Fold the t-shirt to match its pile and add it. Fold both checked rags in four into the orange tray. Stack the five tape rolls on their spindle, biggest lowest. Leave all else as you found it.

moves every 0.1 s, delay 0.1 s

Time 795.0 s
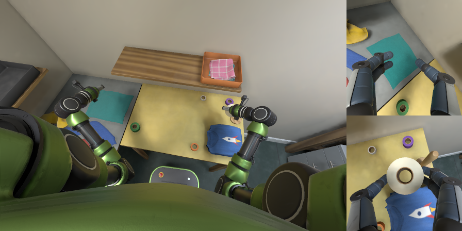C563 R590668345517584551595500469063t500461645i512542647m488541647e559653242 L390648362468571563577480561047t500533645i512469646m488468647e442653257

R543496508
R541499509
R537501511
R532502511
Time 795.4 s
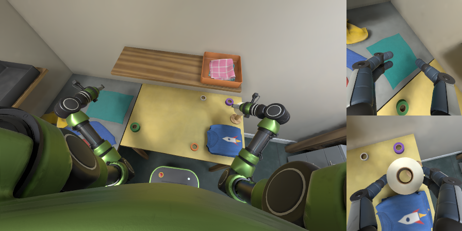C563 R604667347517585551595500468063t500461645i512542647m488541647e565652249 L390648362468571563577480561047t500533645i512469646m488468647e442653257

R524502509
R517502507
R510501503
hold
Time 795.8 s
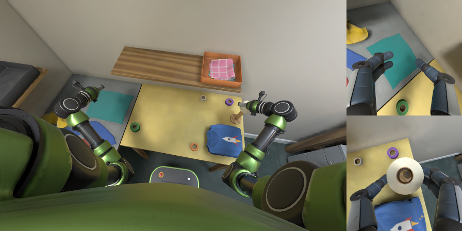C563 R614669355518585550594500467063t500461645i512542647m488541647e570652258 L392649368469571563578480560047t500533645i512469646m488468647e443654263

hold
hold
hold
R499501500500501500500
R499503500499501500500
